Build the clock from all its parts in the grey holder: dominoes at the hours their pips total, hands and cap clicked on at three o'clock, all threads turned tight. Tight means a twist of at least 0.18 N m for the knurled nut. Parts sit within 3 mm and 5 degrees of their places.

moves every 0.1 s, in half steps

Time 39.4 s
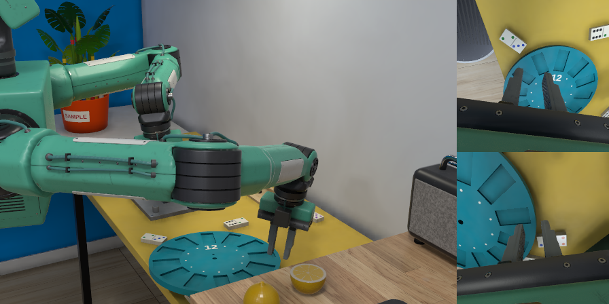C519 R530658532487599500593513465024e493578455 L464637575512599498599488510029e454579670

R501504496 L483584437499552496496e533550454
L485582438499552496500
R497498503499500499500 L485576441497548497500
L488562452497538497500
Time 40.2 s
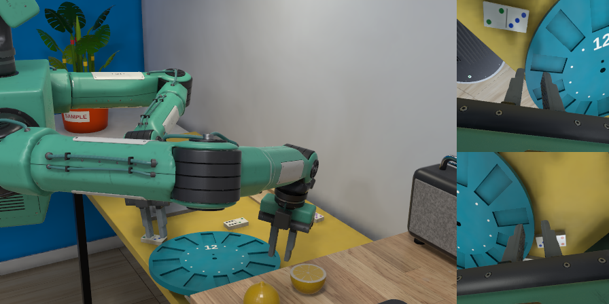C519 R530658532487599500593512465024e493578455 L461658558513599491593485466025e462593655

hold
R497498500
hold
R497498503 L496498501
hold
R497498503 L497498503
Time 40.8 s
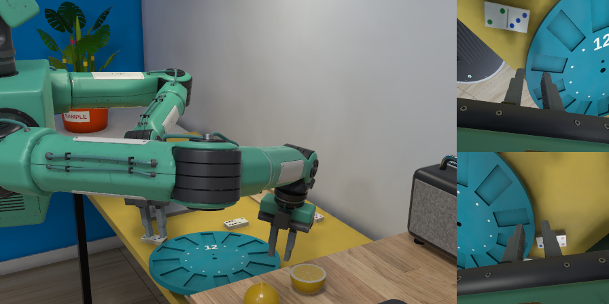C519 R530658532487599500593512465024e493578455 L460658558513599490593485466025e462593655

hold
hold
R496508504 L497510503
R494520506 L496522507
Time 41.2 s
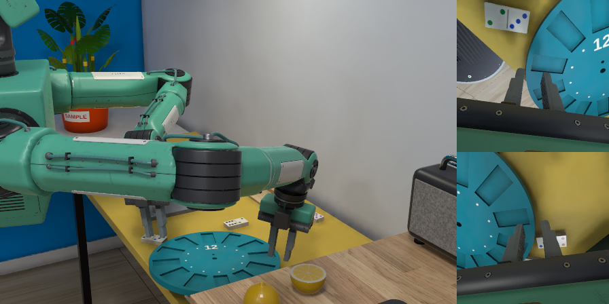C519 R530658532487599500593512465024e493578455 L460659559513599491593485466025e462594655

R493524507 L495526509
R496520507 L496522507499498499500
R496518504 L496520504
R496516501 L499518501
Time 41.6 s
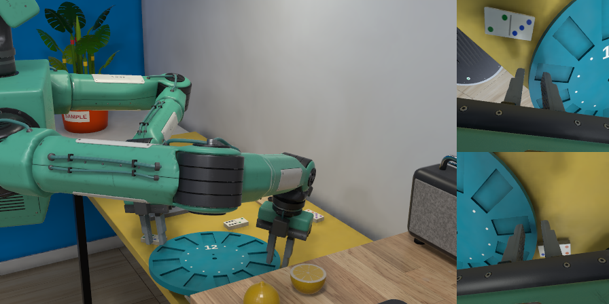C519 R529664534487599500593512465024e494581456 L460664560513599490593484467025e461597657

R494518500 L501518499501500499500
R494518500 L501518499
R497512500 L500512500
R499502501
